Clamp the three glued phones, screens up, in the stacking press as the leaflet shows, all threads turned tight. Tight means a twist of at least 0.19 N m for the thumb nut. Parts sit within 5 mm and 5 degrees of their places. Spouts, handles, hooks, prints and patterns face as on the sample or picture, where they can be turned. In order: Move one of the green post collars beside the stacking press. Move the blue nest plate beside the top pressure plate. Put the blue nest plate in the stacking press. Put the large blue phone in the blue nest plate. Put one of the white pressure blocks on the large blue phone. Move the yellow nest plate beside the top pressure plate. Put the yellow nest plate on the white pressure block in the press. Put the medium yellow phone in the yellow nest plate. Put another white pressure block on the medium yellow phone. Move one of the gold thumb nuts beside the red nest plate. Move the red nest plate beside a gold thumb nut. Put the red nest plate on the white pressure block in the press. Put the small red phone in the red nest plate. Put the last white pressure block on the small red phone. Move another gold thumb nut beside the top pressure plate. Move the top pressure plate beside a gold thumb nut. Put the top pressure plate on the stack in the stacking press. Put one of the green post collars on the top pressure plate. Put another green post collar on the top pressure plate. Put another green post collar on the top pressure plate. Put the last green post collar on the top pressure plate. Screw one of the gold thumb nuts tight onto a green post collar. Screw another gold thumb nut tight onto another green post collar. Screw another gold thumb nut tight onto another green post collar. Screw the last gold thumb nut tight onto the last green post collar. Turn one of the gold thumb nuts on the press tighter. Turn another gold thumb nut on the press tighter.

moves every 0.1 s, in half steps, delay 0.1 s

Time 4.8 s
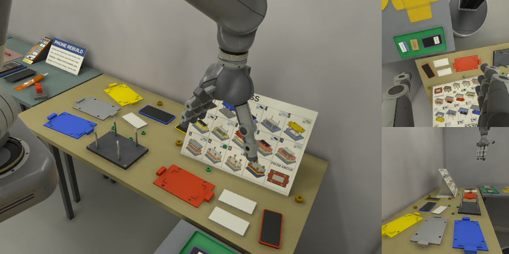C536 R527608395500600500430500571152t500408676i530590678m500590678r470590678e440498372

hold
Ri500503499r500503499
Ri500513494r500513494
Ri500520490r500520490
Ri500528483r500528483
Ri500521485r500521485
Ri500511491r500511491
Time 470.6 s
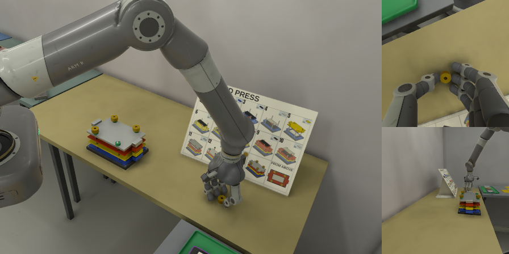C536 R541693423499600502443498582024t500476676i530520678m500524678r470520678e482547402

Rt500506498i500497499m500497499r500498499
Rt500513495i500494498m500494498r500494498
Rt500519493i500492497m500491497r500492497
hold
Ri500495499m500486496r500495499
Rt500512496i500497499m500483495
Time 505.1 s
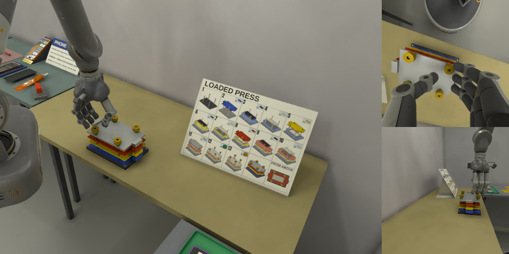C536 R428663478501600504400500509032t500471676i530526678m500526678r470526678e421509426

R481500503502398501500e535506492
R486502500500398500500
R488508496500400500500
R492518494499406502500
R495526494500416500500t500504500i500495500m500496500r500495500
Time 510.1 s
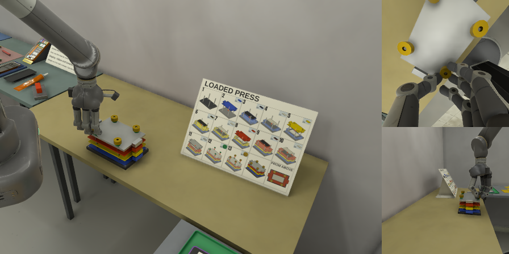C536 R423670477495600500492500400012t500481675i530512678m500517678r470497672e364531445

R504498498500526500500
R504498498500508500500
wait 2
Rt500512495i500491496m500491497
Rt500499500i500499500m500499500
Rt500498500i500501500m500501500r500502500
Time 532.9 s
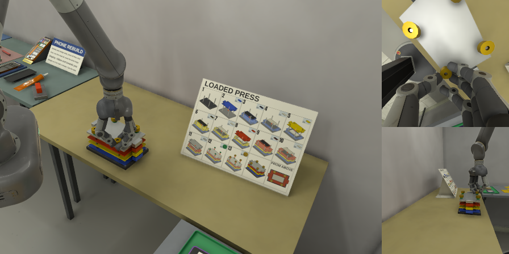C536 R449671459501600495598500519013t500482674i530513678m500518678r470496672e402517441

R498498499500552500500
R500498500500532500500
hold
hold
R503498500500514500500
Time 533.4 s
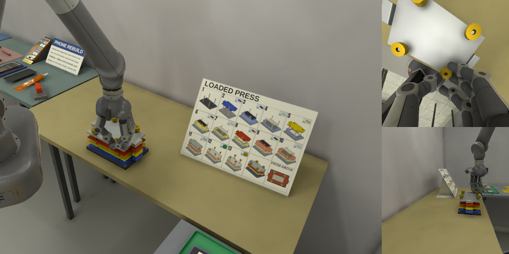C536 R449671459500600495600500492013t500482674i530513678m500518678r470496672e399518442

R500498500500530500500e483508510
R498498499500548500500
R497498500500560500500
R497498500500566500500
R497498500499566502500
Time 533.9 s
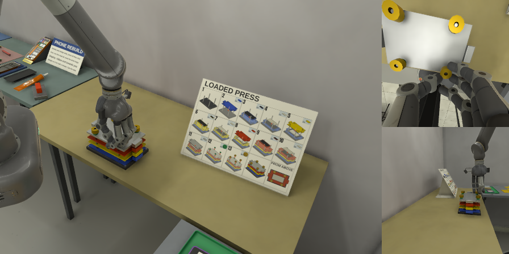C536 R447671460498600496585499447013t500482674i530513678m500518678r470496672e393522446

R499498502499554502500
R500498500502538501500
R501498498502520501500
R502498497500508500500
hold
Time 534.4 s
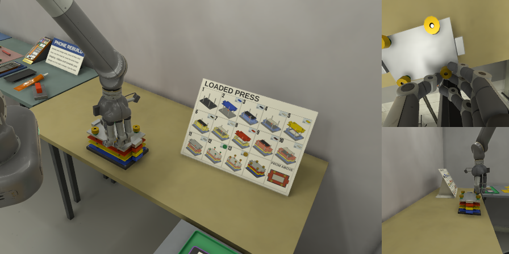C536 R447671460496600497565500424013t500482674i530513678m500518678r470496672e390524447

hold
R501498498500514500500
R500498500500530500500e485512507
R500498500500548500500
R500498503502562501500t500523489m500483493
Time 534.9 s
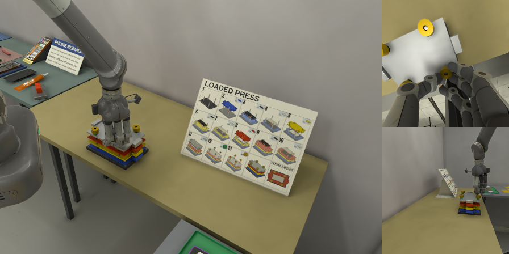C536 R446671461496600497547499412013t500482674i530513678m500518678r470496672e386526449

R500498503502568501500
R500498503500566500500
R500498503500554500500
R502496501502538501500
R503496500502522501500
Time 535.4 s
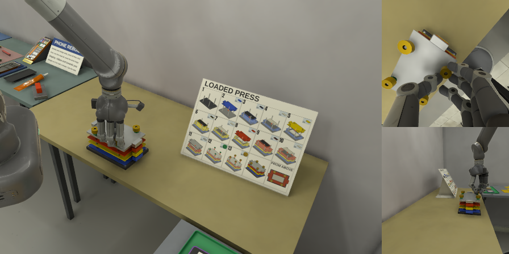C536 R446671462495600500496500400012t500482674i530513678m500518677r470496672e381530451

hold
hold
R504498498500512500500e492508504
R503498500500524500500
R503496500500538500500
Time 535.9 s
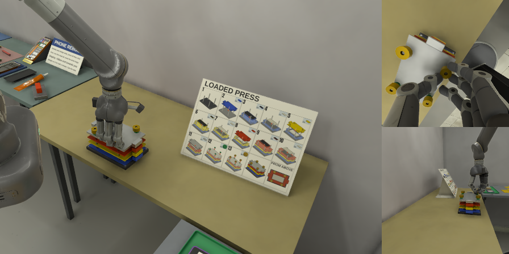C536 R446671463496600500484500401012t500482674i530513678m500518677r470496672e379532452

R504496501502548501500
R504498501502542501500
R503496500500532500500
R502496497500518500500
R502498497
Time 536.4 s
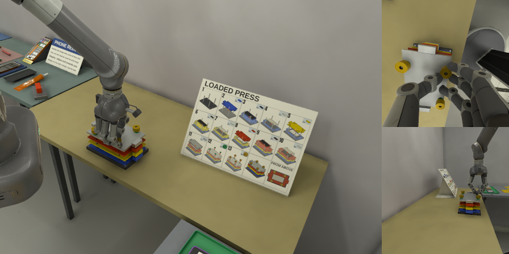C536 R446671464496600502454500411012t500482674i530512678m500518677r470496672e376535454

hold
hold
R502496497500512500500
R504496498500526500500
R503496500500540500500
R504496501500548500500
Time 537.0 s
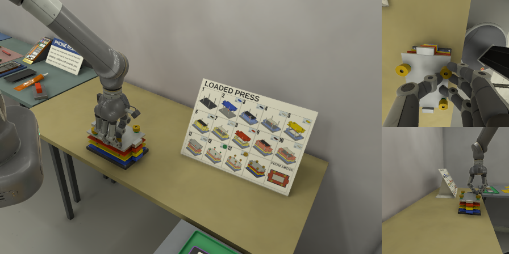C536 R446671464496600502446500416012t500482674i530512678m500518677r470496672e375536454

R503498500502544501500m500481492
R501496498503534500500
hold
R498498499500508500500i500488494
hold
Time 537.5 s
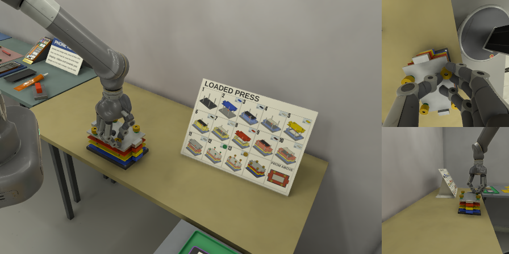C536 R447671464497600504423500436014t500482674i530509677m500519678r470496672e373540455

hold
R498496499500512500500t500517492i500491496m500484494
R498496499500518500500t500506498i500497499m500494498
R498498499500520500500t500499500i500501500m500501500r500501500
R498498499502522501500t500498500i500503500m500501500r500502500
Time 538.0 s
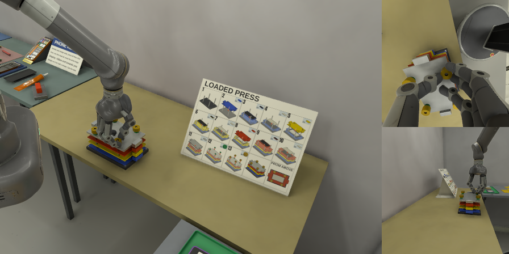C536 R448671464497600503419500441017t500481675i530508677m500521678r470496672e372541456

R497498500502520501500t500498500i500505500m500502500r500504501
R496496502500514500500t500497499i500507500m500503499r500505500e487510501
R494490501500496500500t500490500i500520501m500508499r500520503
R493482500500472500500t500489500i500520501r500521504
R495474497500452500500t500494501i500517501m500503500r500521505
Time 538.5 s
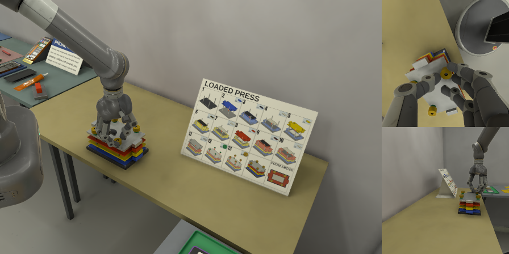C536 R448670465497600505414500448027t500476675i530515677m500526678r470503672e370541456

R496472495500438500500t500500501i500505501m500497501r500513504
R487480498498426499500i500499501r500508502
R475490504498418499500
R461496514499416502500i500497500m500499500
R451498522499414502500
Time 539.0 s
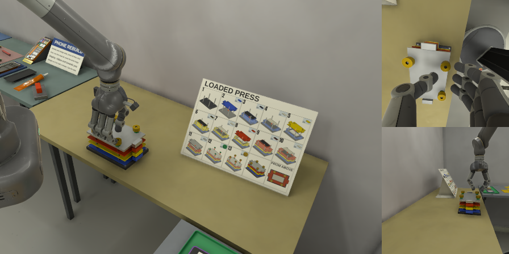C536 R443664465496600502468500405032t500471676i530528678m500527678r470526678e374528447

R443498526500414500500
R442500528500414500500
R445500527500414500500e490482479
R454500524500416500500
R467502516500416500500
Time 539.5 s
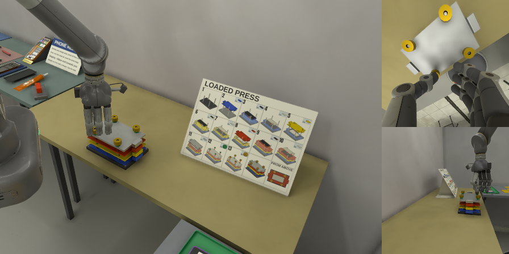C536 R428664472496600497548500412031t500471676i530527678m500526678r470526678e372522441

R482506509499418502500
R495516504499424502500
R503526500500432500500t500504500i500495500m500495500r500496500
R504526498502446501500t500505500m500494500
R504520498502462501500t500505500i500495500r500496500
